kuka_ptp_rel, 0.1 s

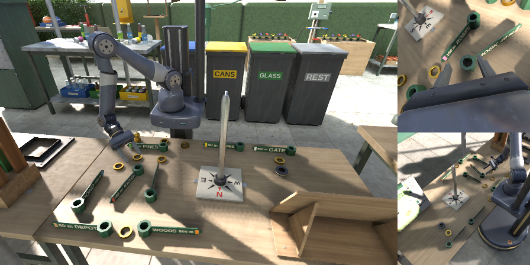R joints 45 61 104 67 56 21, 410 -110 86, 42 66 -63, 83 -56 -4, 62. Torso joints 439. Base. Camera 1164 308 729, -84 -11 -54, -13 99 0

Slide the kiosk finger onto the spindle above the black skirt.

PTP_REL {A1 0.19, A2 0.07, A3 0.02, A4 0.15, A5 -0.41, A6 -0.56}
